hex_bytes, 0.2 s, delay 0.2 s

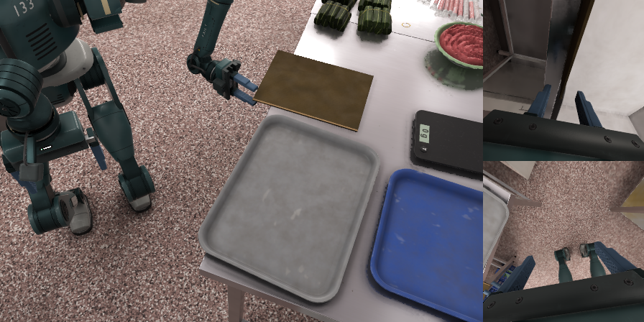R -294 596 377, 0 100 0, -91 0 -42, 110. L 47 828 795, 76 -3 -65, -2 -100 2, 45. Camera 833, 2 83 56, 100 -2 0

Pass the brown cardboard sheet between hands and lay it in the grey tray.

8007FF800800800800000803802811800800800965
